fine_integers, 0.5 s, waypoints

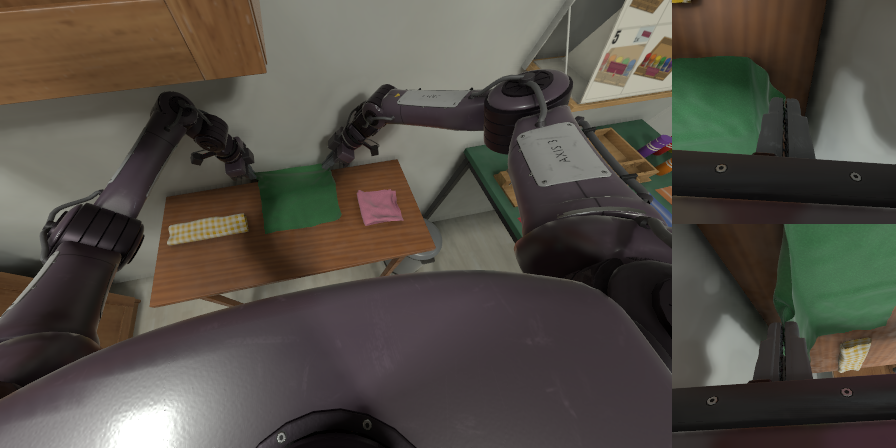R 632 -84 872, 10 57 -82, -99 17 0, 2. L 638 162 874, 17 -14 -97, 98 0 18, 2. Base. Head -12 63. Camera 120 -13 1456, 44 -9 -89, -20 -98 0
63242,-8361,87153,-16877,20021,5413,215,63757,16176,87407,20768,20501,396,178,0,0,0,-2011,11005

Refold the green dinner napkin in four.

53153,-9236,83515,-18204,20611,4374,359,52859,15221,83572,20248,19995,1382,336,8,6,0,-2009,11004
